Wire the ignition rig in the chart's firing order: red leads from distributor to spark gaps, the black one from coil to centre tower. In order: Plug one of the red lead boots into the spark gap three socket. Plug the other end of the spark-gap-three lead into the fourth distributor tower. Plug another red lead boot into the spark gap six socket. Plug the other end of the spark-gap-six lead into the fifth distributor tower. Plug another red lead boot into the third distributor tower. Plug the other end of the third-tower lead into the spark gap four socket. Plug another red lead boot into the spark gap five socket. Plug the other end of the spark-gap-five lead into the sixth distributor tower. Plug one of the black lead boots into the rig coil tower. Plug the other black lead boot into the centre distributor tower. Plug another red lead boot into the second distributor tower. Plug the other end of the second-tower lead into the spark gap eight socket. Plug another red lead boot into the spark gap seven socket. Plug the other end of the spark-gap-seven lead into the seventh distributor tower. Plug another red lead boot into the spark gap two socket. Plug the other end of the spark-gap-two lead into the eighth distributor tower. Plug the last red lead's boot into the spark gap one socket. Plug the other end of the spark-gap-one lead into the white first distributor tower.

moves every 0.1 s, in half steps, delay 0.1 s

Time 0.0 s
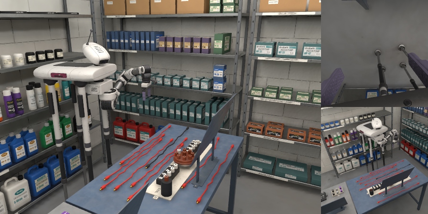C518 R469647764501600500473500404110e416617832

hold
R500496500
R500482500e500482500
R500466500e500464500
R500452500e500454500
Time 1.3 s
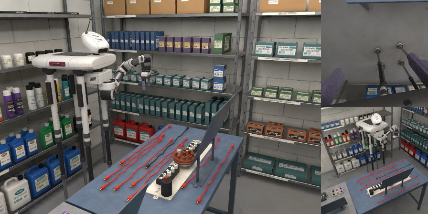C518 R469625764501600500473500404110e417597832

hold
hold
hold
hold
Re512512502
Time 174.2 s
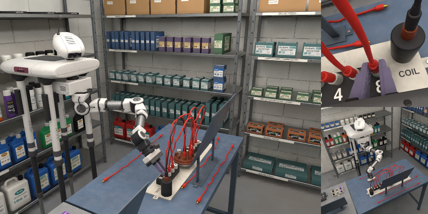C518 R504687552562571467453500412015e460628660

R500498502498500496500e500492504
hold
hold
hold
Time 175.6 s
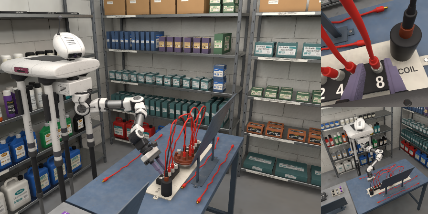C518 R500683554563570466453500412032e460624664

R424462541e498468536
R418468545e498476538
R414466547e496472534
R414468547e494472528
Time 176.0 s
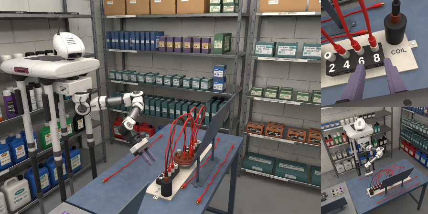C518 R486675562563570466453500412032e460619671

R416468545e494472526
R418470545e494476522
R426472542e494478516
R440478534e494480508
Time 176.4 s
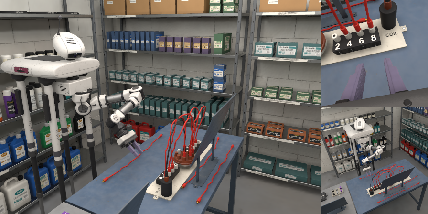C518 R465667573563570466453500412032e458612678

R466488518
hold
hold
R500502500
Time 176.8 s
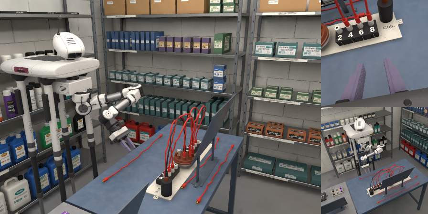C518 R459665576563570466453500412032e458611678

hold
B502504500
B507510500
B512517500
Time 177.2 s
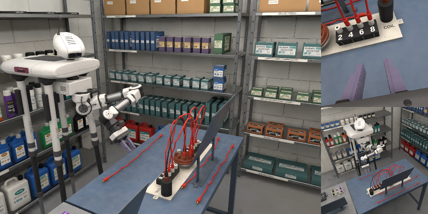C518 R460665576563570466453500412032e458611678

B517523500
B520528500
B523533500
B526537500
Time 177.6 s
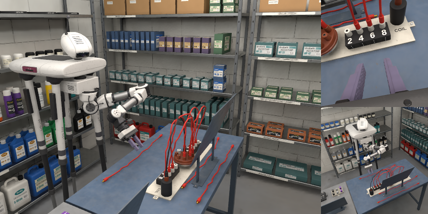C518 R473665583563570466453500412032e472611686

B528540500
B529541500
B529541500
B528539500
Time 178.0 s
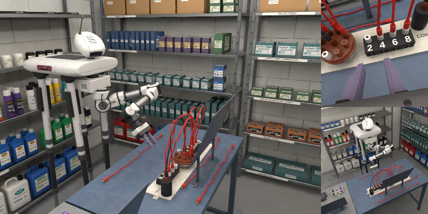C518 R492665593563570466453500412032e491611695

B526537500
B524534500
B521530501
B517524501
